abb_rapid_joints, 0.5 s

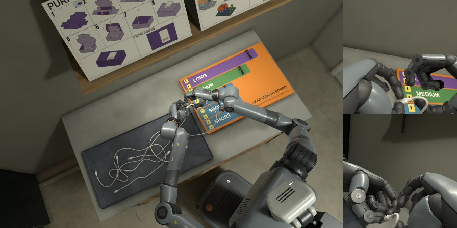R joints -1 41 -7 115 64 -31 12, 594 -219 174, 34 63 -70, 88 4 47, 11, tips 17 27 108, 26 65 109, 6 44 75, -13 40 67. L joints 59 21 -65 81 66 -36 69, 590 -198 161, -35 -71 -61, -94 30 19, 0, tips 17 -35 107, 25 -55 109, 6 -45 64, -14 -43 56. Torso joints 717. Base. Camera 327 151 1508, 22 -19 -96, -78 -62 -5
T_ROB_R: MoveAbsJ [-1.0,41.5,-7.2,114.9,63.8,-31.5,12.2], vmax, fine, tool0;
T_ROB_R: g_MoveTo 10.7;
T_ROB_R: Set_thumb [16.8,27.4,107.9];
T_ROB_R: Set_index [25.6,65.1,109.0];
T_ROB_R: Set_middle [5.6,43.9,74.8];
T_ROB_R: Set_ring [-13.1,40.2,66.6];
T_ROB_L: MoveAbsJ [58.6,21.5,-64.7,81.3,65.8,-35.6,68.7], vmax, fine, tool0;
T_ROB_L: g_MoveTo 0.0;
T_ROB_L: Set_thumb [17.5,-35.0,106.9];
T_ROB_L: Set_index [24.6,-54.9,108.8];
T_ROB_L: Set_middle [5.6,-45.0,63.7];
T_ROB_L: Set_ring [-13.6,-43.0,55.9];
Set_torso [716.7];
Set_base [0.0,0.0,0.0];

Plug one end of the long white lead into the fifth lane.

T_ROB_R: MoveAbsJ [-1.7,40.1,-7.8,116.7,60.2,-32.0,14.7], vmax, fine, tool0;
T_ROB_R: g_MoveTo 12.2;
T_ROB_R: Set_thumb [17.5,25.9,107.8];
T_ROB_R: Set_index [25.7,65.7,109.3];
T_ROB_R: Set_middle [5.6,44.0,75.3];
T_ROB_R: Set_ring [-13.1,40.2,67.1];
T_ROB_L: MoveAbsJ [58.5,21.5,-64.7,81.4,65.7,-35.6,68.8], vmax, fine, tool0;
T_ROB_L: g_MoveTo 0.5;
T_ROB_L: Set_thumb [19.8,-42.1,104.9];
T_ROB_L: Set_index [23.7,-42.3,98.4];
T_ROB_L: Set_middle [5.6,-45.1,63.7];
T_ROB_L: Set_ring [-13.5,-43.0,55.9];
Set_base [0.3,0.0,0.0];
